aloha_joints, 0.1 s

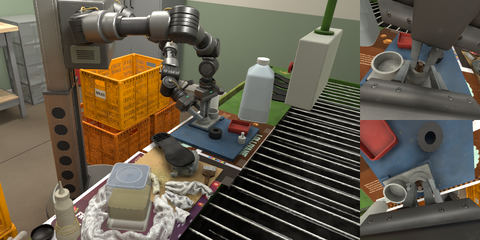R joints 102 28 -125 95 -60 7 -157, 546 -257 876, 0 0 -100, -73 -68 0, 18. L joints 73 -16 -120 77 -1 -55 109, 542 -255 862, 71 -56 -42, -62 -79 0, 48. Torso joints 734. Base. Camera 292 -1412 1438, 11 88 -46, 99 -10 5
[1.278, -0.271, -2.095, 1.340, -0.022, -0.953, 1.897, 0.44, 1.772, 0.494, -2.174, 1.665, -1.053, 0.128, -2.738, 0.16, 0.734, 0.000, 0.000, 0.000]

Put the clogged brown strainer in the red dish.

[1.279, -0.273, -2.102, 1.340, -0.014, -0.955, 1.897, 0.44, 1.772, 0.494, -2.174, 1.664, -1.053, 0.128, -2.739, 0.16, 0.734, 0.000, 0.000, 0.000]
